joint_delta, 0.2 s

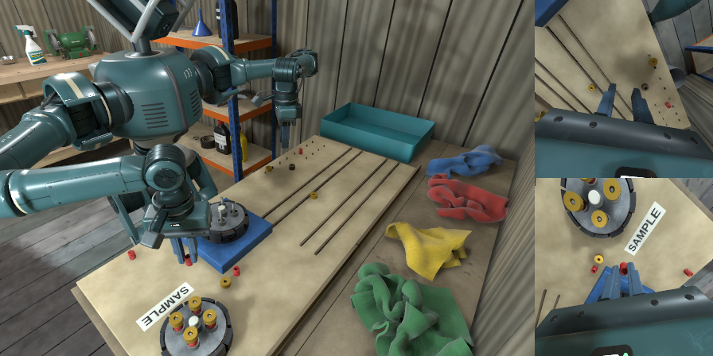R joints 89 52 -87 108 -90 92 -80, 442 -227 115, 0 0 -100, -71 -70 0, 14. L joints 93 60 -80 129 99 -98 115, 343 214 165, 0 -1 -100, -71 71 -1, 28. Torso joints 357. Base. Camera 822 -421 567, -54 63 -56, 76 65 -1

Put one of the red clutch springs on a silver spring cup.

R526433522529534534598486
